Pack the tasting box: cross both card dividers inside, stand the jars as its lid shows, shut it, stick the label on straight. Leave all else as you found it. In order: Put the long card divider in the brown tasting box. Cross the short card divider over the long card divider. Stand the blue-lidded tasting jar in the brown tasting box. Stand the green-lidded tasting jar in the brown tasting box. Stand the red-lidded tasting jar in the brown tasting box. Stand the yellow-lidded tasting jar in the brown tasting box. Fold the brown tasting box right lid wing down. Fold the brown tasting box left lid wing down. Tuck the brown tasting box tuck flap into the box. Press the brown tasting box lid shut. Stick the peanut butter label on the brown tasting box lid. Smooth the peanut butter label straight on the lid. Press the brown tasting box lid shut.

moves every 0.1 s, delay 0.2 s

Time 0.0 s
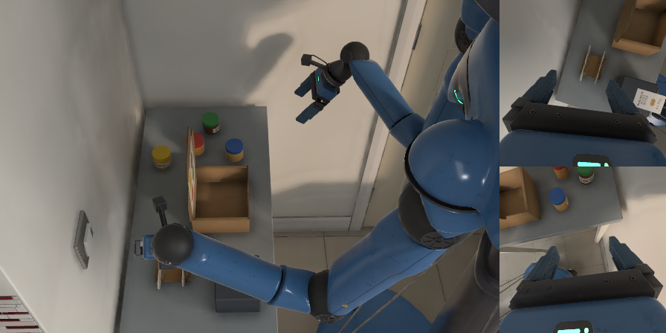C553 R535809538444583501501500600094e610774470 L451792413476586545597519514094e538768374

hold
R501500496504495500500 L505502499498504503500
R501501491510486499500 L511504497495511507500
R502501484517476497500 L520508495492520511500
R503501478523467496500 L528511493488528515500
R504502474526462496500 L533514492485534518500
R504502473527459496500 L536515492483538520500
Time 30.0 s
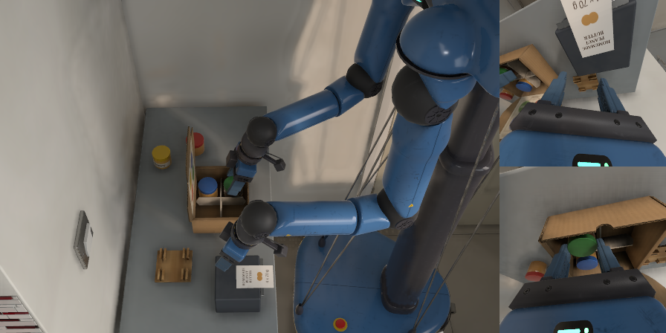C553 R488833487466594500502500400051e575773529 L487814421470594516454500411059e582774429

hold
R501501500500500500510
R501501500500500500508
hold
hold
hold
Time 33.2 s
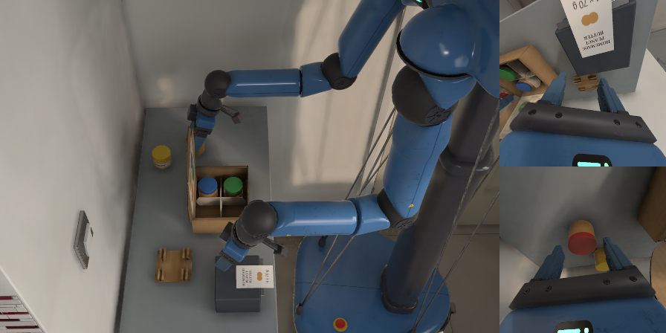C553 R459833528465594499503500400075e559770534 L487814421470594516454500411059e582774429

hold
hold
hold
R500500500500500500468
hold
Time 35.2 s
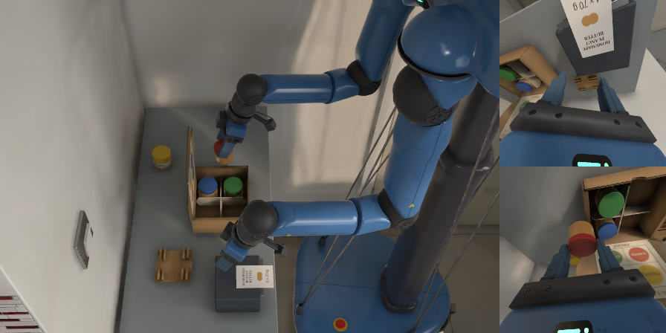C553 R483812497466594499505501400051e575773530 L487814421470594516454500411059e582774429

R510502444499502500500
R508502455
R505501469
R503500483
R501500494
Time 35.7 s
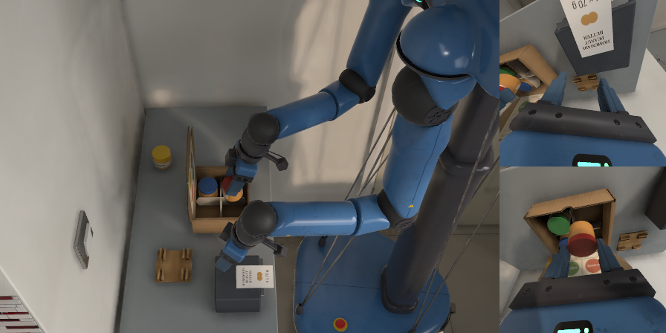C553 R488813470465594500502501400051e569771521 L487814421470594516454500411059e581774429

R500499499500501501500
hold
R501500500500500500500
hold
R500502500
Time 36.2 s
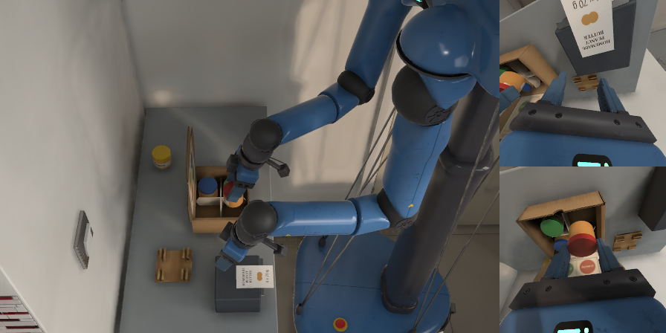C553 R489814469465594500502500400051e569771521 L487814421470594516454500411059e581774429

R500513501
R500526501
R500535501
R500536500
R500527500
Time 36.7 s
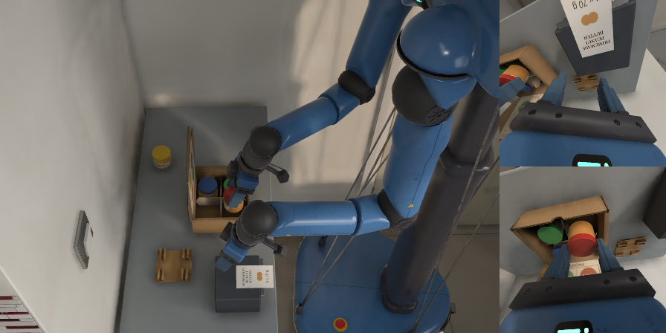C553 R488824469465594500502500400051e569771521 L487814421470594516454500411059e581774429

R501517500
R501508500
hold
hold
R500500500500500500510
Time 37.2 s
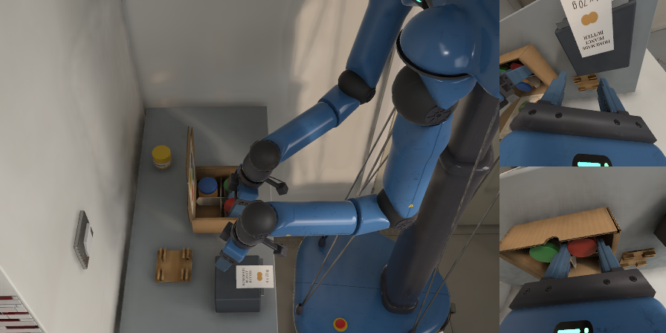C553 R489833469465594500502500400051e569771521 L487814421470594516454500411059e581774429

R500500500500500500508
hold
hold
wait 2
R500493500
R500480500
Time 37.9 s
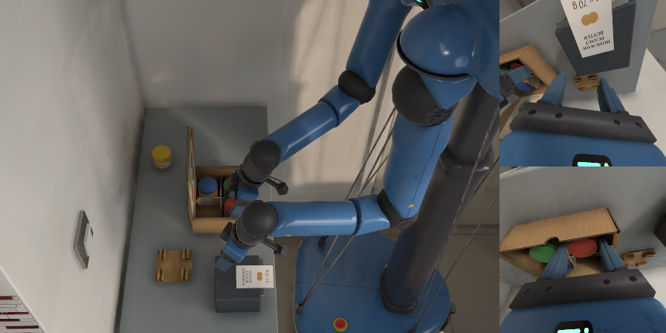C553 R489833469465594500502500400059e569771521 L487814421470594516454500411059e581774429

R497474509500498500500
R490476525500495500500
R484484540499492500500
R480493549499490500500
R479498554500490501500
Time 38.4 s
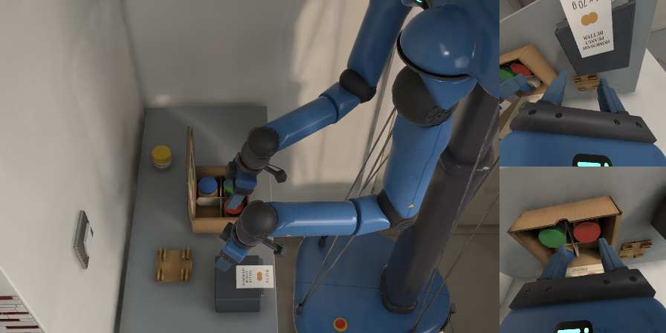C553 R487823474465594498505500400059e570772524 L487814421470594516454500411059e581774429

R478499554500489502500
R478500553500489501500
R478500553500489501500
R475500551500489502500
R469501547500489502500
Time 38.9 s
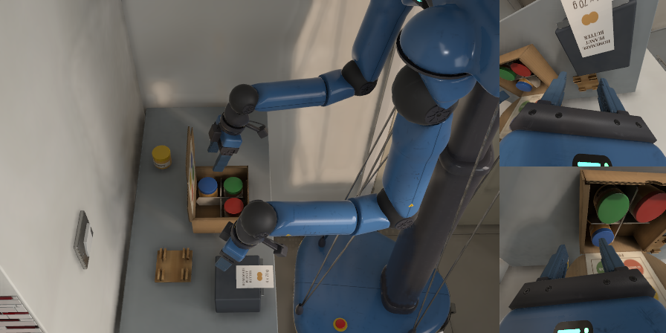C553 R474822505465593489527498404059e571772532 L487814421470594516454500411059e581774429

R460501535500490502500
R451503516501492501500
R449504498502495500500
R455503486
R467502482501499500500
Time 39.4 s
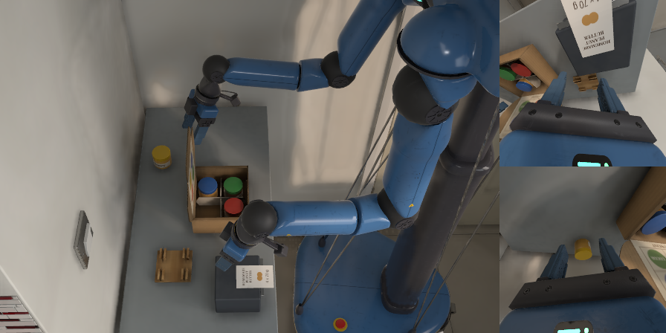C553 R452823523466592482544499410059e549766535 L487814421470594516454500411059e582774429

R479501484
R489500490501500500500
hold
hold
hold
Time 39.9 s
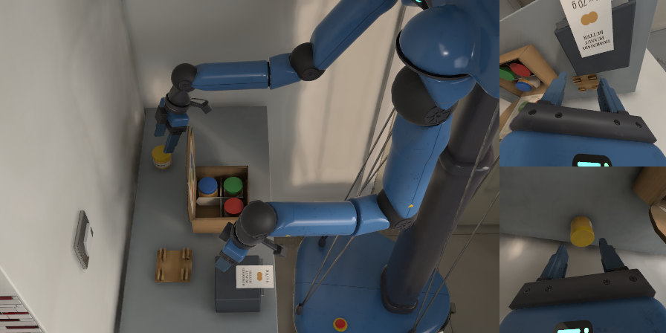C553 R439824517466593483546500411059e538760532 L487814421470594516454500411059e581774429

hold
R496512498500500500516
R492522497
R492522497
R494516498
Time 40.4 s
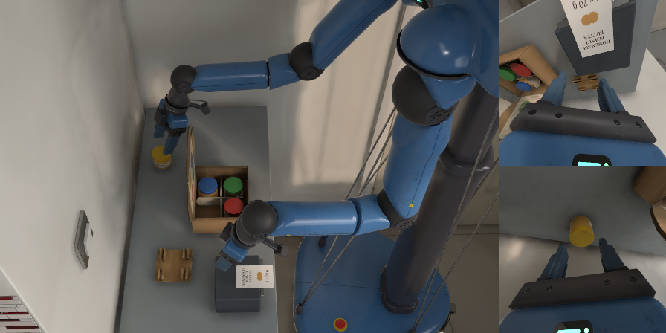C553 R438828516466593483546500411059e535758532 L487814421470594516454500411059e581774429

R498508499
R500502500
hold
R500499500
hold
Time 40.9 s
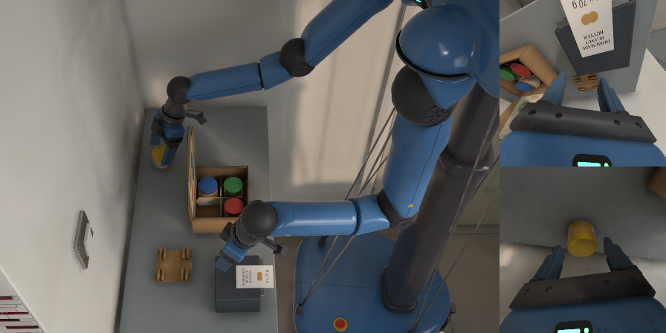C553 R435834515466593483546500411075e531756531 L487814421470594516454500411059e581774429

hold
hold
R500500500500500500468
hold
R501499500
hold
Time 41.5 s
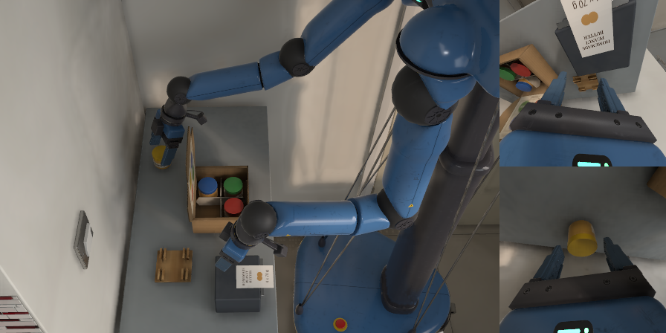C553 R435834515466593483546500411075e531755531 L487814421470594516454500411059e581774429

hold
hold
hold
hold
R501493501
R502480503
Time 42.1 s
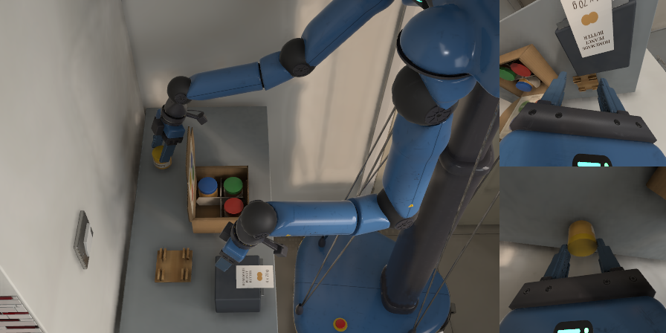C553 R436833515466593483546500411051e532756531 L487814421470594516454500411059e581774429

R512475512502502498500
R528479527506505496500
R543484529506506495500
R552483516503506496500
R555480499500507498500
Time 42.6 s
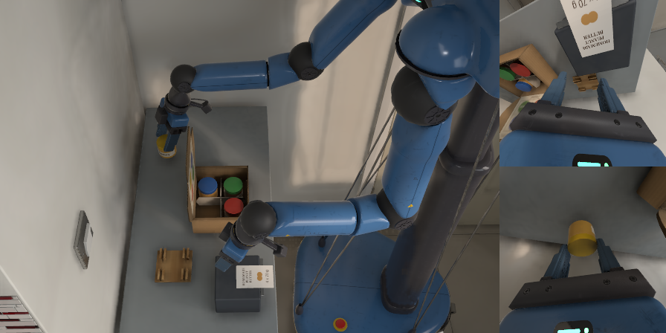C553 R444824523469595490541503409051e544764533 L487814421470594516454500411059e581774429

R554478484498507499500
R547479470496508500500
R536483458496509501500
R522490448498509501500
R507497441499509502500
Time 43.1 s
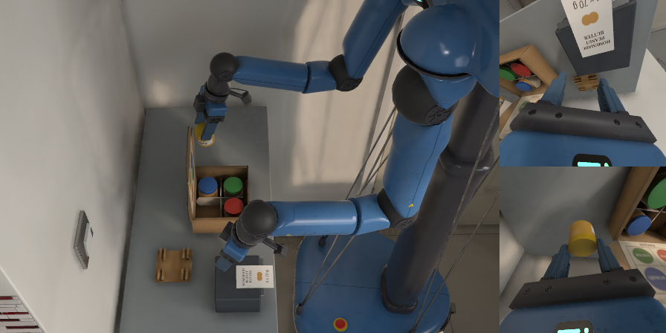C553 R471813517470595492528500404051e568772532 L487814421470594516454500411059e581774429

R496502439499510502500
R492504439499510502500
R492503442500508503500
R493502449500507503500
R495501460499506502500
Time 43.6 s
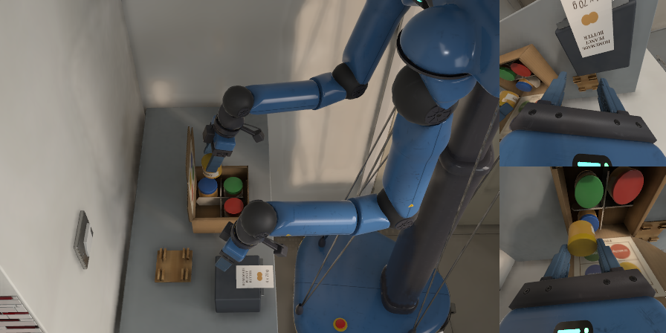C553 R473813485465594497510500400051e562770522 L487814421470594516454500411059e581774429

R497501473499504501500
R498500485500502501500
hold
hold
hold
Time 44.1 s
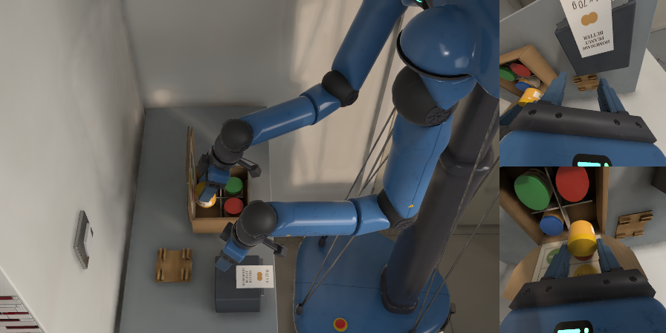C553 R470814468462593500502501400051e557767515 L487814421470594516454500411059e581774429

hold
hold
R500514500
R500528500
R501535501
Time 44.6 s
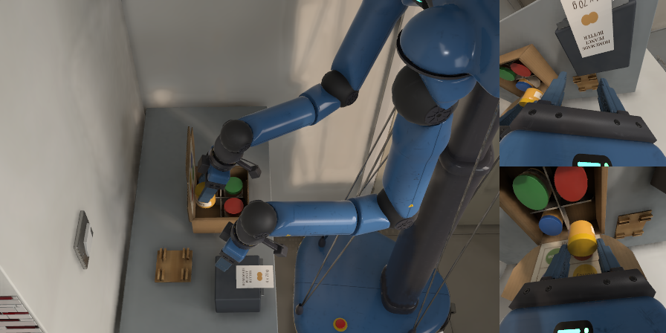C553 R470816468462593500502500400051e557767515 L487814421470594516454500411059e581774429

R501535500
R501528500
R500517500
R500507500
hold
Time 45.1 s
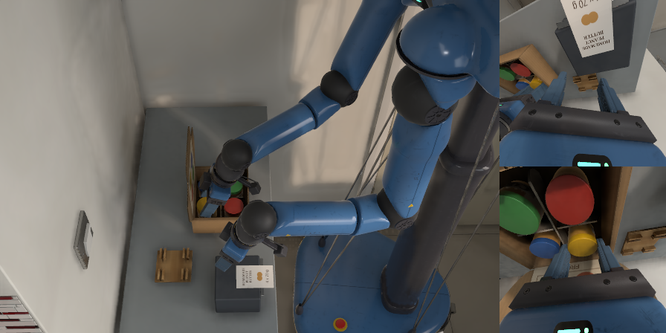C553 R470832469462593500502501400051e557767515 L487814421470594516454500411059e581774429

hold
R500501500500500500510
R500501500500500500508
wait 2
R500500500
hold
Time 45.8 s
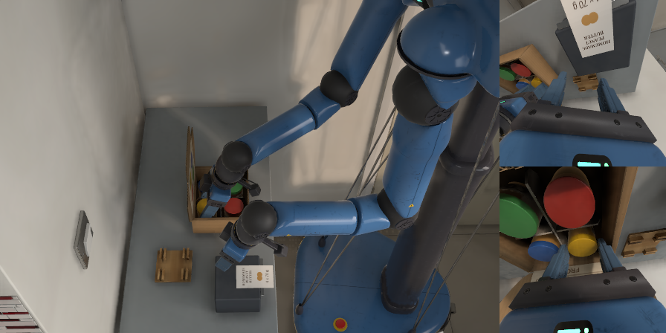C553 R470833468462592500502501400061e557766515 L487814421470594516454500411059e581774429

hold
hold
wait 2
R500498500 L500497500
R500491500e500491500 L500491500e500491500
R500482500e500482500 L500483500e500482500
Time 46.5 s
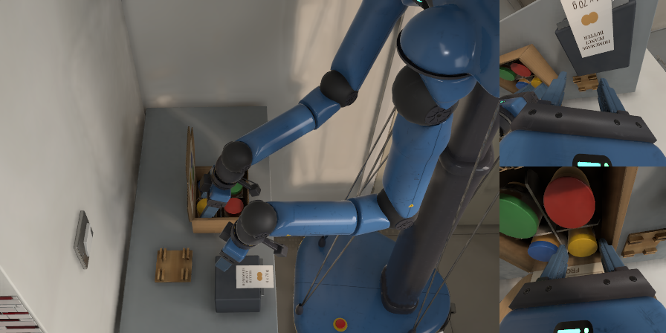C553 R470833468462592500502501400059e557767515 L487813421470594516454500411059e581774429

R500477500e500478500 L500478500e500478500
R501478501e500479500 L501478500e500479500
R501483501e500480500 L501482500e501480500
R500491500e499488500 L500491500e501488500
hold
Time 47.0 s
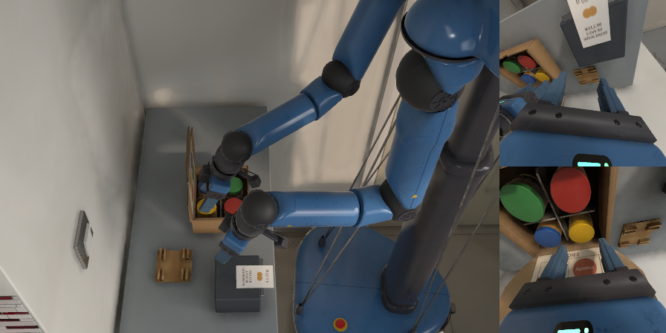C553 R470822469462592500502500400059e557756515 L487803421470594516454500411059e581763429

hold
hold
hold
R503491507501495498473 L494497506500509499473
R505482515503489497500 L486494513500519498500
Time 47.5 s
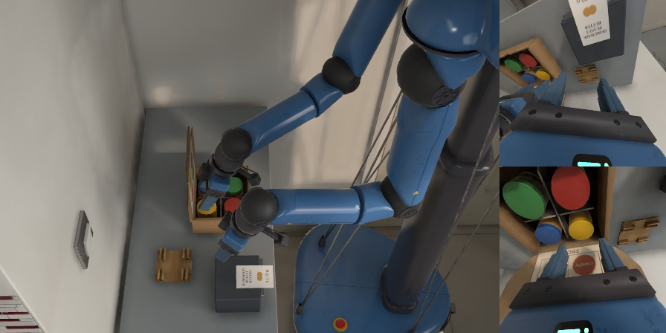C553 R470821469462592500502500400059e557755515 L487803421470594516454500411059e581762429

R506473524504483496500 L478492519500528498500
R507466531505479494500 L473492522501534499500
R509461536506475493500 L470490524503537500500
R509459537506472494500 L470489524505538501500
R506462537505470494500 L473490522505535502500
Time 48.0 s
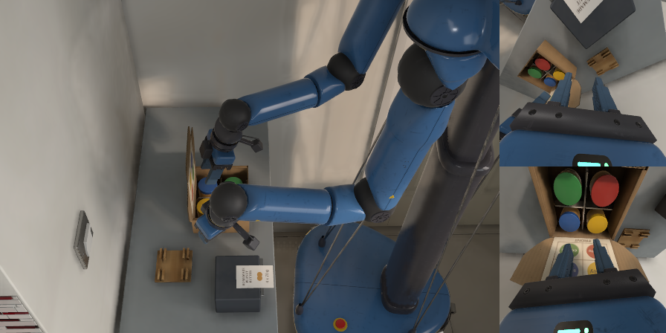C553 R473808480470595496531506405033e561757521 L476799430482594528418502442034e566762426

R502466537503467494500 L477491519506530503500
R495476533501465494500 L483493514505522503500
R489485529499465495500 L489495509503514503500
R483494525497465496500 L495498505502507502500
R479501522495466498500
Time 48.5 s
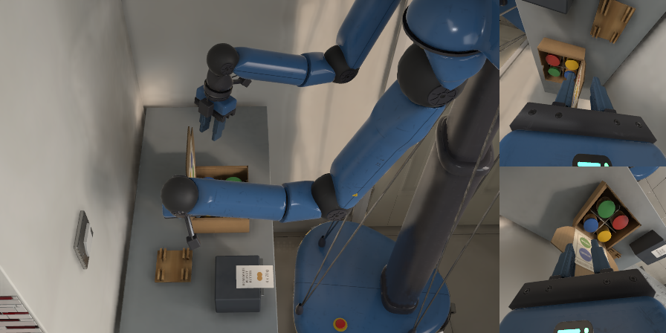C553 R473790501487598485584503446032e555757528 L463794441499590543400501496032e542756424

R479505517494470499500
R481507513494474500500
R486506509495481501500
R491504505497489501500
R496502502499495501500
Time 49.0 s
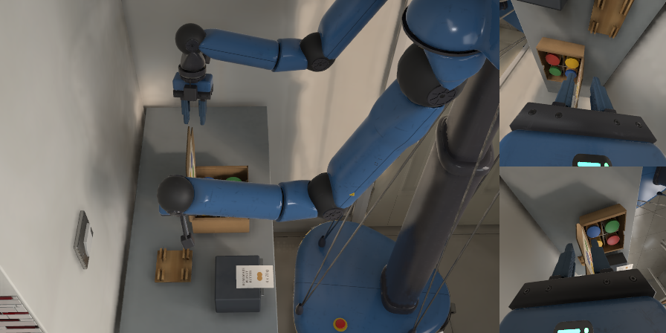C553 R463793510500596471600499496032e541751532 L463794441499590544400500498032e542755424

hold
hold
hold
hold
R500513496 L500512506
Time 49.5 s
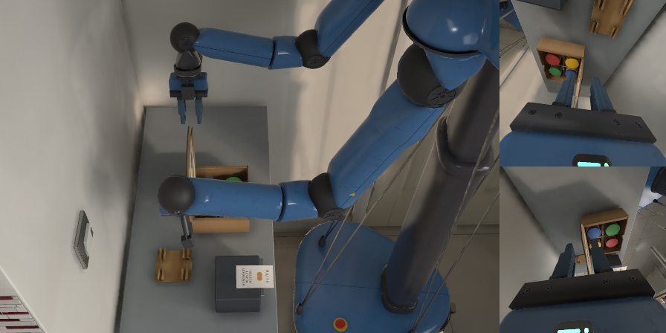C553 R462793510501595470600499500032e540750533 L463794441499590544400500498032e542755424

R500525492 L500524511500499500500
R501525491 L500525511
R501519494500500501500 L500518508
R501511497 L500510505
hold
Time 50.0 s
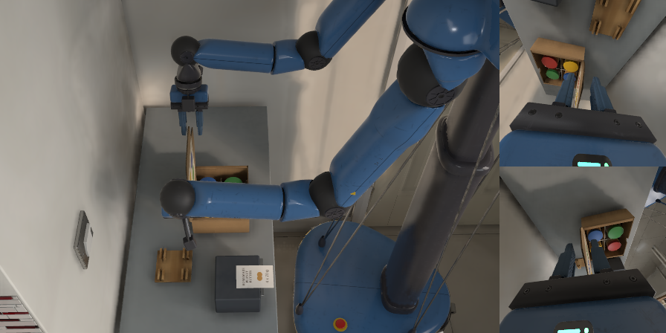C553 R462803507500595470600500500032e541751531 L463804445499590544400500497032e543756426

hold
R500499500
hold
hold
R500500500500500500468 L500499500500500501468
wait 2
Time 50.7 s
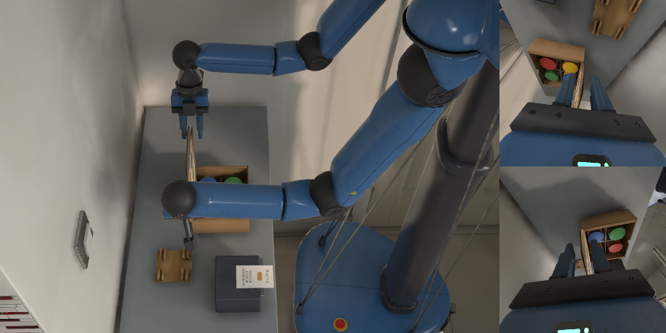C553 R462804507500595470600500500032e541751531 L463805446498590544400500497032e544756426

hold
hold
hold
hold
hold
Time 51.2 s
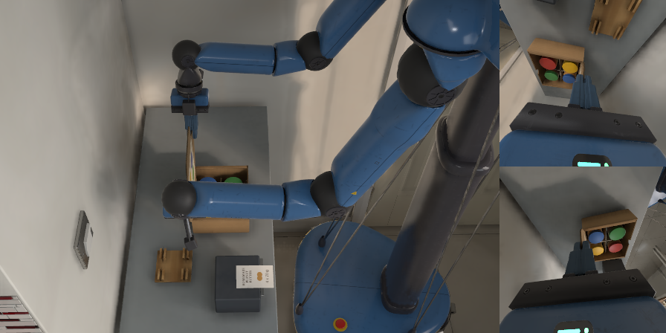C553 R462804507500595470600500500002e541751531 L463805446498590544400499497002e544756426

R501501500500503500500 L501500500500497500500
R503501500500507500500 L503500500500493500500
R505501499500513500500 L506500501500487500500
R508501498500522500500 L509500501500478500500
R511501497500531500500 L512500504500470500500
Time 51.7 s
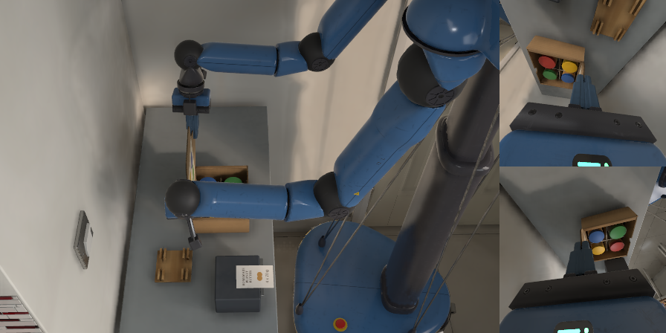C553 R463804507497595470599500490002e544752531 L464805446493590543401499486002e548758426

R513501495500537499500 L515501507500463499500
R513501492500541499500 L515501509500459499500
R512501490500542499500 L514501512500459499500
R510501489500542499500 L512501514500459499500
R508501487500542499500 L510501515500459499500
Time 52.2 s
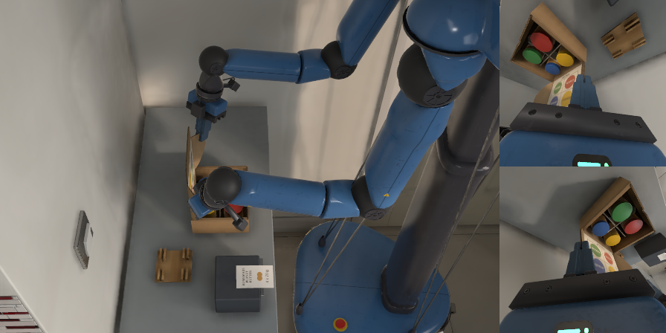C553 R469804504478595479570500428002e560758530 L471805450467590529433499426002e570762428

R506501487500540500500 L508501516501461501500
R506502488499536502500 L507502515501465503500
R508503490498529506500 L507504513502472506500
R510506493498521511500 L510507509502480511500
R513509496498512516500 L513510506501488516500
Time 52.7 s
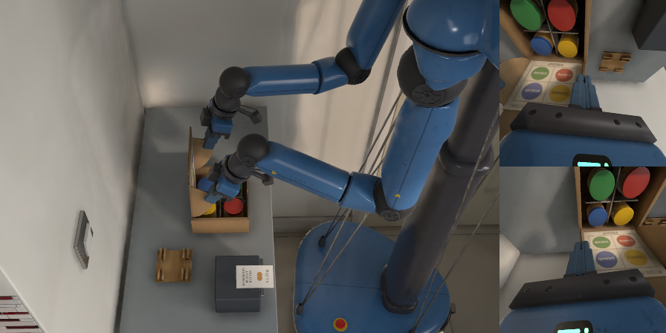C553 R473804497464593498507500400002e568760528 L476805457450587502496500400002e579762427

R516512499499505519500 L515513502501495520500
R517514500499502521500 L515516500500499522500
R516515501500501522500 L514517500500499522500
R513516501500500521500 L512517499499500521500
R511516501501499520500 L509518499499501520500
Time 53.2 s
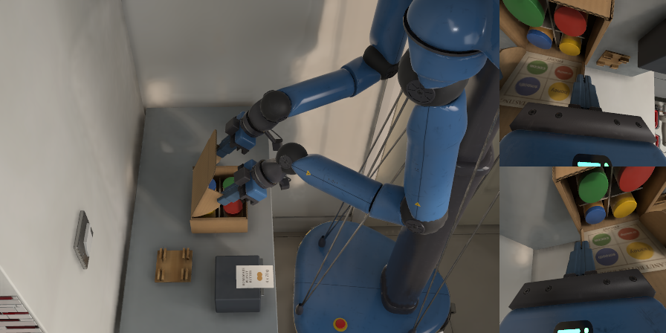C553 R481810496431573501495497400002e589762537 L483812459421561496507503400002e593760416

R510515502502498519500 L508517498498502519500
R508514502503496517500 L507516497496503517500
R506513502505495515500 L505514497495504514500
R504509501504496511500 L503510497496504510500
R502505500503497506500 L501506498498502506500
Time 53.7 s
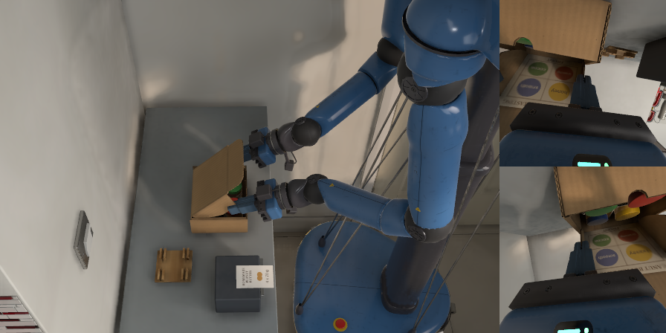C553 R486819497410544498502501400002e596761544 L488821458404530499500498400002e592759413

L500503499
hold
hold
R500500500500500500540
R500500500500500500540
R500500500501500500540
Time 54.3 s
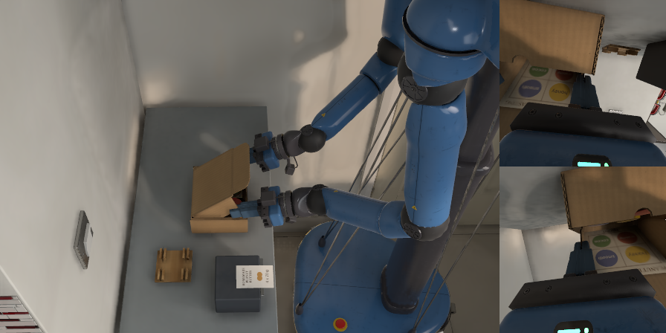C553 R487820497408539497504503400002e596761544 L488822458403524501498497400002e591760414

R500500500501499500540
R500500500500500500540
R500500500500500500535
hold
hold
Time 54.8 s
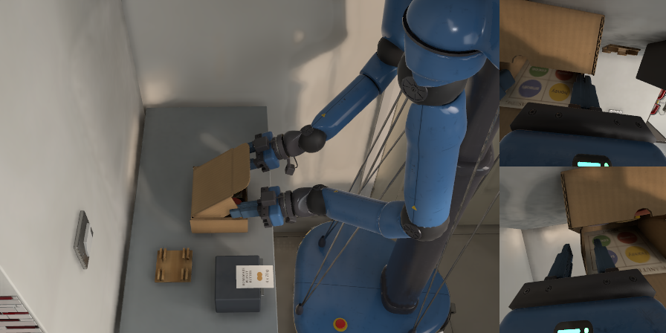C553 R487820497408539497505504400042e596761544 L488822458403524501498497400002e591760414

hold
hold
hold
hold
hold
hold
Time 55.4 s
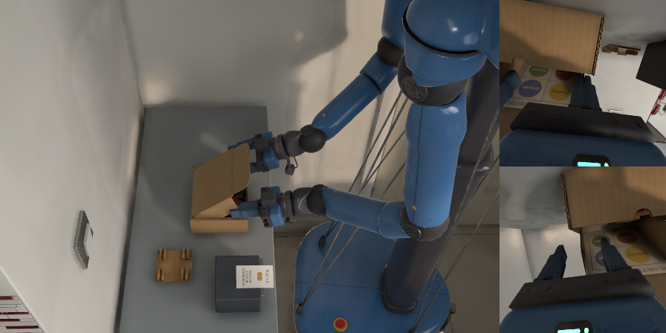C553 R487820497408539497505504400065e596761544 L488822458403524501498497400002e591760414

R503498500
R515493501
R524489508
R522490526
R515491536503499499500
R510487523510495496500
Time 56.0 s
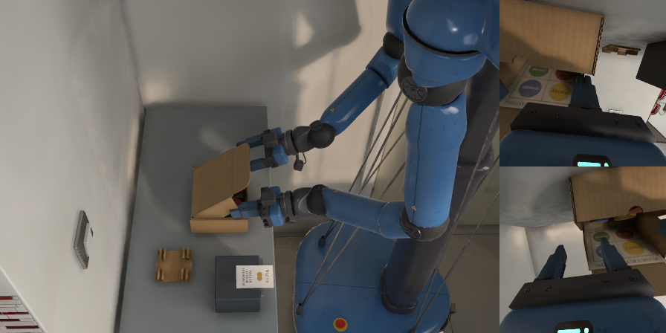C553 R494817500408539497505504400065e601760548 L488822458403524501498497400002e591760414

R506481506516491493500
R504478492520488491500
R505476480523486490500
R505475471524483489500
R504476469524480488500
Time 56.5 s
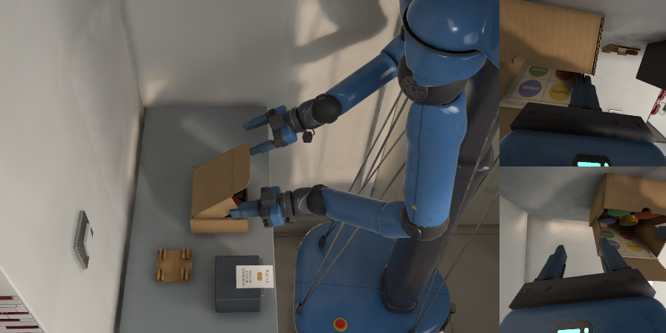C553 R499806505415552495524531408065e611757554 L488822458403524501498497400002e591760414

R502476469524477487500
R498477468521475486500
R494477468518473485500
R490477469514471486500
R486479469510470487500
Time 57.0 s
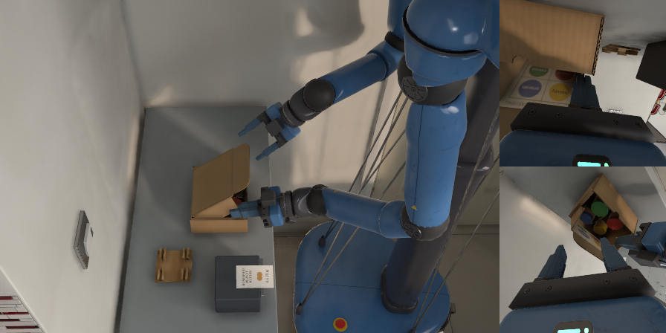C553 R499793487435575488568550447065e598761546 L488822458403524501499497400002e591760414

R480486469506469490500
R476496470503470492500
R484508477500477495500
R496517485499486497500
R508524493499494499500
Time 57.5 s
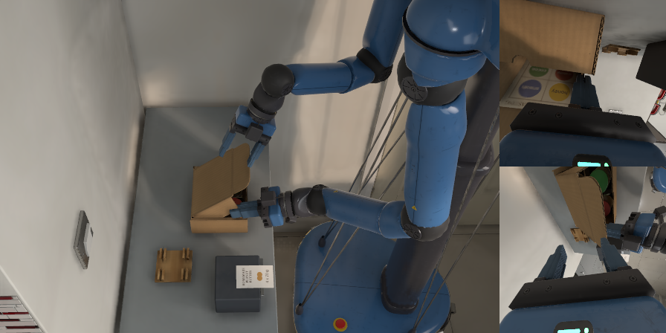C553 R490788472461586468592540496065e578762530 L488822458403524501498497400002e591760413

R512526497500498500500
R509530499
R501532500
R492530500
R487525501
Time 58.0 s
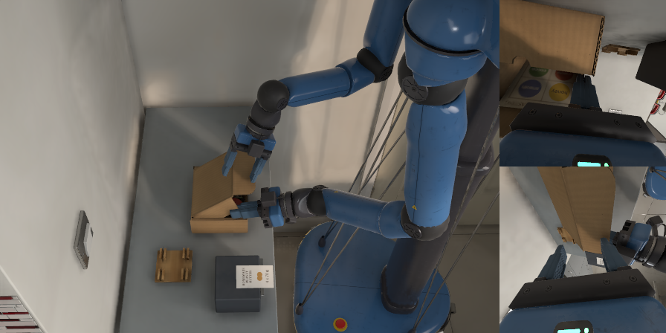C553 R493803469464587465592539502065e581762532 L488822458403523501499497400002e591760414

R492510505
R501496510
R504488512
R503487512
R501492508
